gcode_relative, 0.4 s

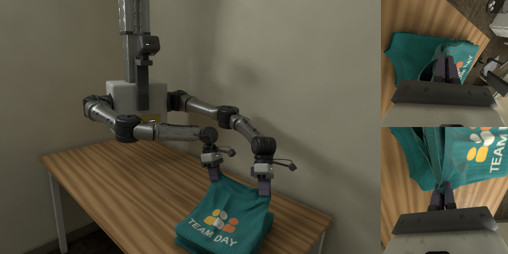R 613 144 187, 35 4 -94, 51 -85 15, 6. L 790 249 186, 41 -21 -89, 48 -78 41, 5. Base. Camera 1409 -391 690, -85 44 -29, 45 89 3

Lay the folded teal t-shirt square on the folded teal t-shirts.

T1 G91 G1 X-12.1 Y19.7 Z-28.2 A-3.0 B0.6 C-0.3 S3.8
T2 G91 G1 X-11.0 Y20.0 Z-29.1 A-1.5 B2.6 C-1.4 S0.0
